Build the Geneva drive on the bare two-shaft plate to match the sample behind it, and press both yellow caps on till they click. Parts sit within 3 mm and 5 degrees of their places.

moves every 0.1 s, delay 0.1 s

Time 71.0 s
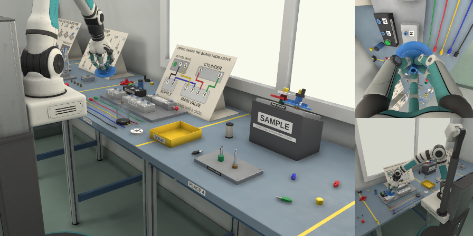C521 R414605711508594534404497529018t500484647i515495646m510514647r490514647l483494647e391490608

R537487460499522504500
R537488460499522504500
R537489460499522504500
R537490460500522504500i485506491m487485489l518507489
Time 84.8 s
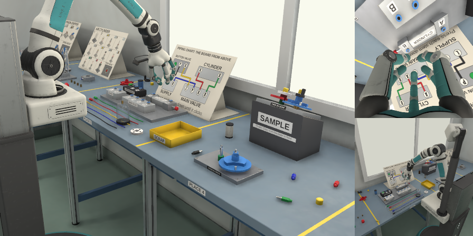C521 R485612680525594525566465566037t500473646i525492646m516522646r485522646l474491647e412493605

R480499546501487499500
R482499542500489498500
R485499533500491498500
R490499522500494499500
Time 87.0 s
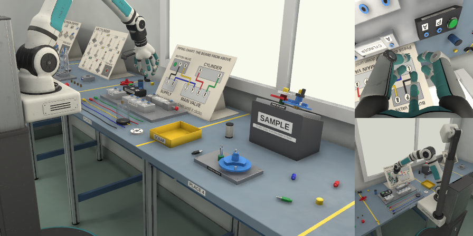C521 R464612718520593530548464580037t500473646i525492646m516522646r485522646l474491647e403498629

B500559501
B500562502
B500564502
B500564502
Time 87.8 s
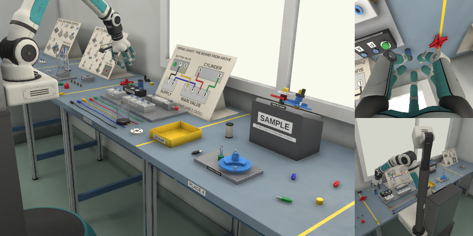C521 R430612761520593530547464581037t500473646i525492646m516522646r485522646l474491647e370498671

B500543501
B500535501
B500527501
B500517501
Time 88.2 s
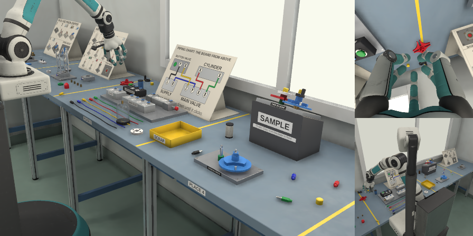C521 R418612777520593530547464581037t500473646i525492646m516522646r485522646l474491647e358498686

B500508500
hold
hold
hold
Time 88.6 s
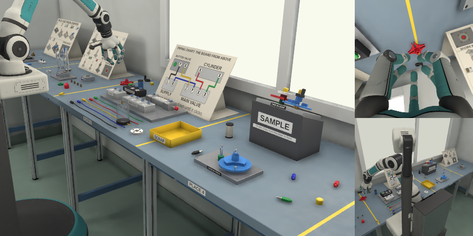C521 R415612780520593531547464581037t500473646i525492646m516522646r485522646l474491647e354498690

hold
R505505507499496498500
R512512516499492497500
R517519524498488496500
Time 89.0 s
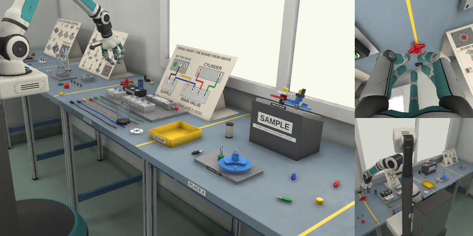C521 R416613782520593530544463582037t500473646i525492646m516522646r485522646l474491647e355499691

R519522527498486495500
R518524525498486494500
R516523521498487494500
R511520515499490496500
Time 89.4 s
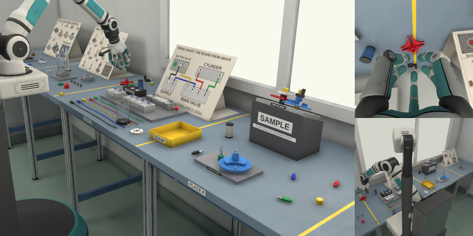C521 R423623793521593531525464590037t500473646i525492646m516522646r485522646l474491647e363509702

R507515509499493497500
R503508504
R500502500501499499500
hold
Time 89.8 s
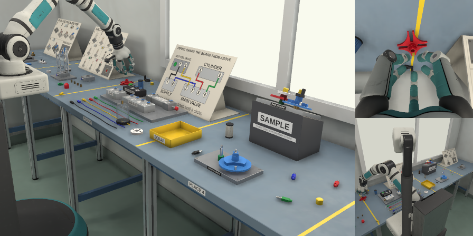C521 R427630798521593531513466593037t500473646i525492646m516522646r485522646l474491647e366516707

hold
hold
R501502500494500504500
R501506501489500508500
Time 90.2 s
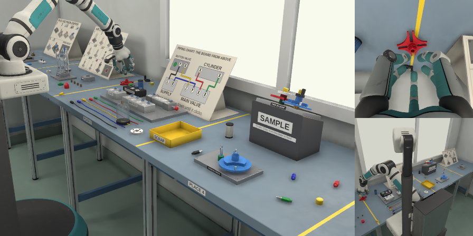C521 R427630798522592532513465593037t500473646i525492646m516522646r485522646l474491647e366516707

R501509501487500509500
R500508500487500508500
R500507500488500508500
R500509499488500508500
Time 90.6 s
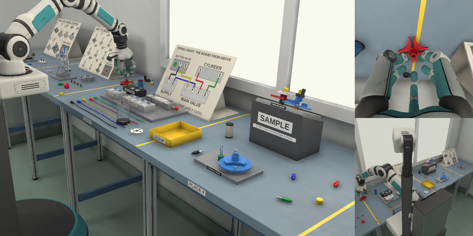C521 R427634799510598514516484598037t500473646i525492646m516522646r485522646l474492647e370526713

R501515499491500507500
R500519499495500504500
R500518499
R499515499
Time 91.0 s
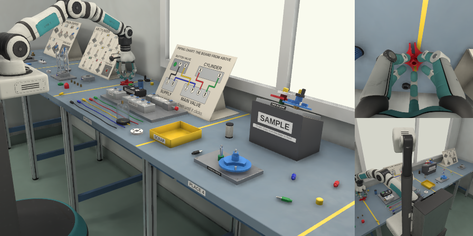C521 R427640798500600500517500599037t500473646i525492646m516522646r485522646l474491647e374539719

R500508499500500500500
hold
hold
hold
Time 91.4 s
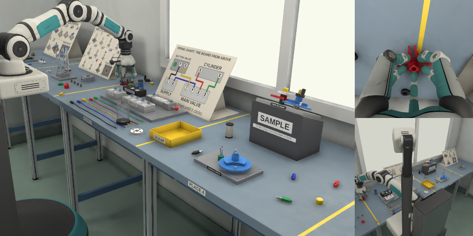C521 R427645798500600500516500599037t500473646i525492646m516522646r485522646l474491647e375542720

hold
Rt500503500i498500500m498498500r501497500l503501500
Rt500505500i496501500m497496500r502496500l505502500
hold
Rt500505500i496501501m497496500r503496500l505502500
Rt500505500i496501500m497496500r503496500l505502500
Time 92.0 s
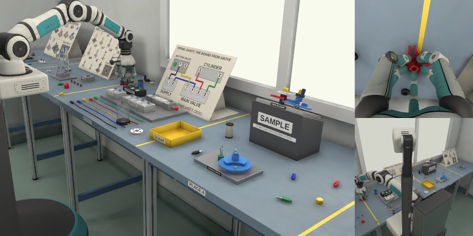C521 R427645798500600500516500599030t500478646i522493646m513519646r486519646l478493647e375542720

Rt500505500i496501500m497496500r503496500l505502500
Rt500505500i495502500m497496500r503496500l506502500
Rt500499500i496502500m500499500r501500500l506502500
Rt500501499i499500499m499498499r501499499l502500499
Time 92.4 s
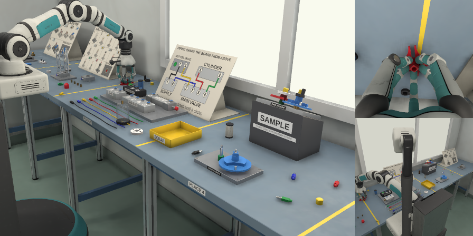C521 R427645798500600500516500599021t500482647i518494647m511516647r489515647l483495647e375542720

Rt500506497i493502496m495493496r505493496l508502495
Rt500511495i487504492m491488492r509488492l514504491
Rt500513493i483505490m489485489r511485490l518506489
Rl517506490
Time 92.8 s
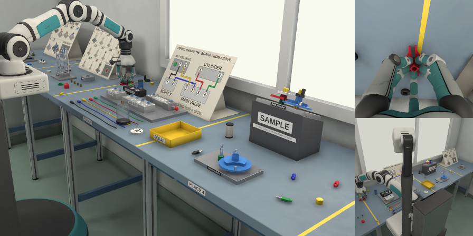C521 R427645798500600500516500599019t500483646i517494646m511515647r490514646l485495647e375542720

Rr510487491l516506490
Rm489486491
hold
hold
R500484497502502498500
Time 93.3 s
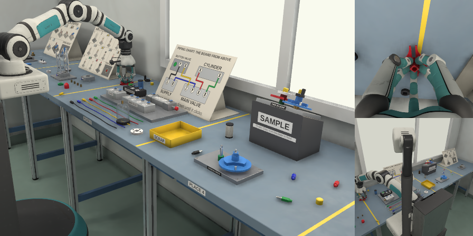C521 R427645798500600500516500599018t500484646i517495646m511515647r490513646l485495646e375542720

R500468495505504497500
R502458488509505494500
R505458479512507492500
R509461470514509491500
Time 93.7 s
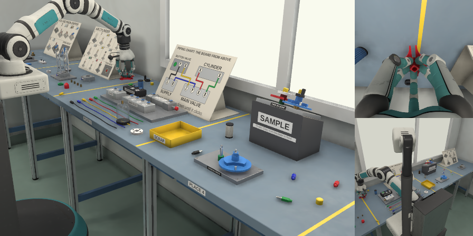C521 R428634796505600507521492597018t500484646i517495646m511515647r490513646l485495646e372529715

R512466462513509491500m489485490r511488491l515505491
R514471457511509493500
R515476453509509494500
R516481451504509497500
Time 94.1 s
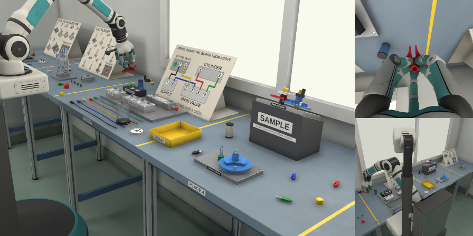C521 R433619782520595525531470590018t500484646i517495646m511514647r490514646l485495646e366507697

R517483450501510500500
R518486449499510501500
R518488448499510501500
R518490448499510500500
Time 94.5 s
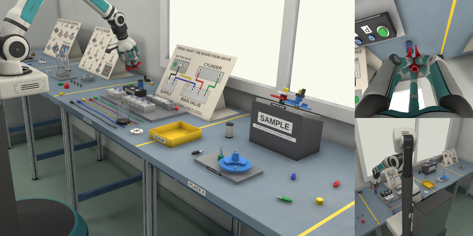C521 R441612760526593525543465583018t500484646i517495646m511514647r490514646l485495646e363499684

R518492448499510500500
R518493448499510500500
R518494447498510500500
R518495447498510500500i484504491m488485489l514505492
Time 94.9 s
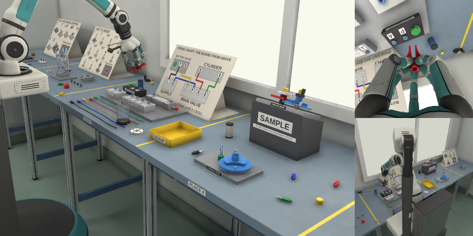C521 R449608738529593521556466576018t500484646i517495646m511514647r490514646l485495646e361495674

R518496448498510499500
R517498450498510499500
R516498453499509500500
R513498461500507500500
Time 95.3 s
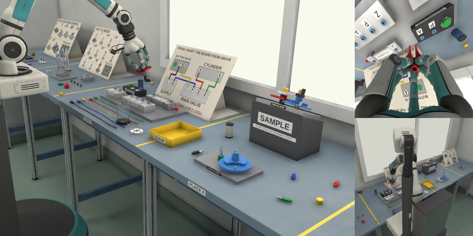C521 R457607715532594514566467567018t500484646i517495646m511514647r490514646l485495646e361493667

R509499471501505500500
R505499484
R501499494500501500500
hold
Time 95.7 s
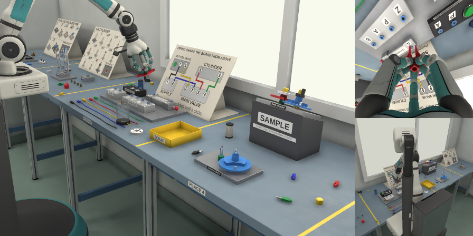C521 R462607702533594513571467562018t500484646i517495646m511514647r490514646l485495646e361492664

hold
hold
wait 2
R499500500
hold
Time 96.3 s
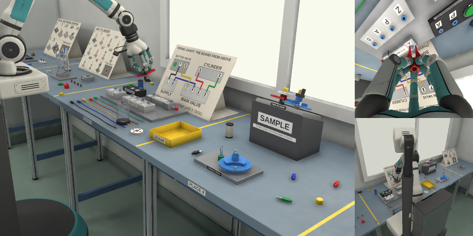C521 R462607702533594512572467562018t500484646i517495646m511514647r490514646l485495646e361492664

hold
hold
Ri484503491r512488491l513505493 B500499500
B499495500
B497488500
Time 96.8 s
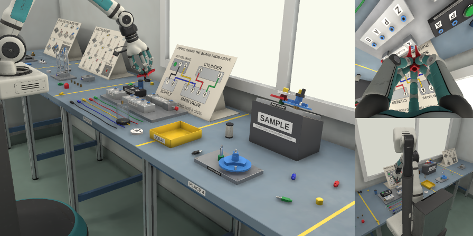C521 R462607702533594512571467562018t500484646i517495646m511514647r490514646l485495646e362492664

B495482500
B494476500
B492470499
R500499499 B491464499
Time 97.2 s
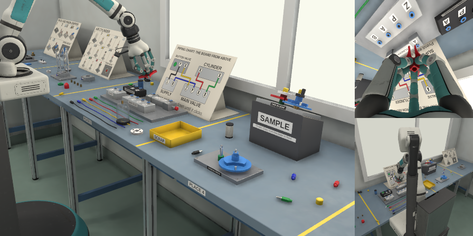C521 R465607695533594512571467562018t500484646i517494646m511514647r491514646l485496647e365492657

Rt501512493i484505491m487486488r511487490l514504492 B490459500
B489454500
B487450499
B486446499
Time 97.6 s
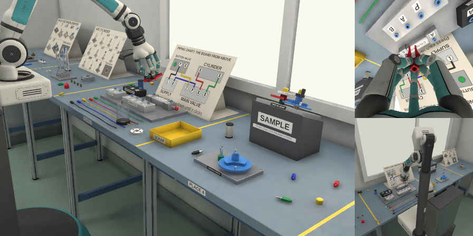C521 R472607679533594512572467561018t500484646i517495646m511514646r490514646l485495647e372492640

B485442499
B485439500
B484437500
B484436499
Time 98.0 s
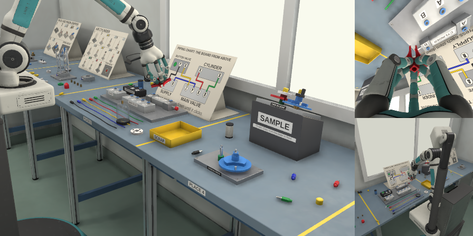C521 R483607655533594512572467561018t500484646i517495646m511514646r490514646l485495647e383492616

B484435499
B483434499
R500499499 B483434499
B484436499
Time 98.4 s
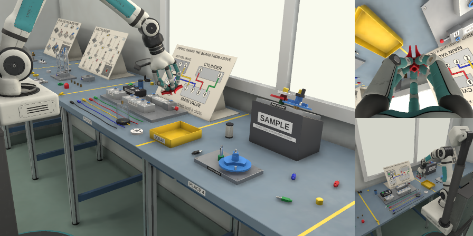C521 R496607627533594512572467561018t500484646i517495646m511514646r490514646l485495647e395492589

Rt501513493m488486490l513505493 B484437499
B485439499
B486442500
B486445500
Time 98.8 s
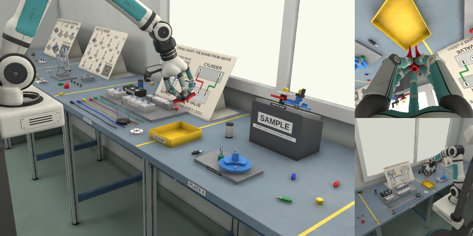C521 R508607600533594512572467561018t500484646i517495646m511514646r490514646l485495647e407492563

B487449499
B488454499
B489458500
B491463500
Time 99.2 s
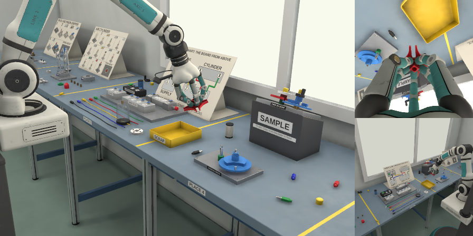C521 R517607579533594512572467561018t500484646i517495646m511515646r490514646l485495647e416492542

B492469499
B494475499
B495481500
B497487500
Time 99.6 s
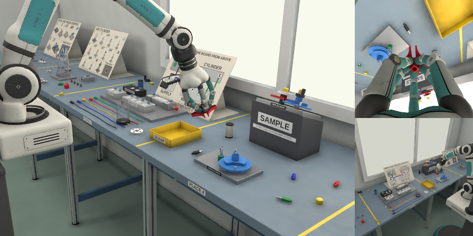C521 R523607565533594512572467561018t500484646i517495646m511515646r490514646l485495647e422492528

B498494500
Rt501513493i484503492r512488490
hold
hold
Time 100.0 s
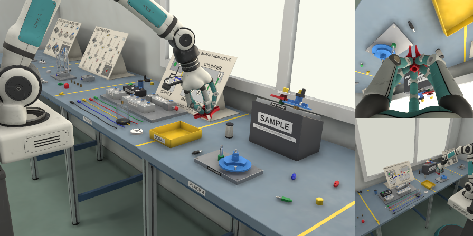C521 R525607562533594512572467561018t500484646i517495646m511515646r490514646l485495647e424492525

hold
R501500497500500501500
R507504490500503505500
R514509481499506509500
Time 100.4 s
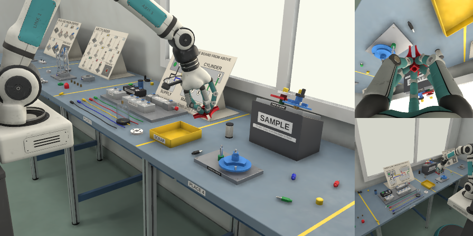C521 R525607562532594512572467561018t500484646i517494646m511514646r490514646l485495647e424493525

R519512474498508512500
R522514471497509514500
R522517471497509514500
R519520474497509513500
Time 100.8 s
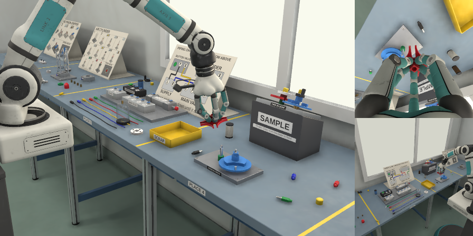C521 R532612552517598506583483553018t500484646i517494646m511514646r490514646l485495647e437499525

R513522482497507510500
R506524491497505507500
R502520497
R500513499
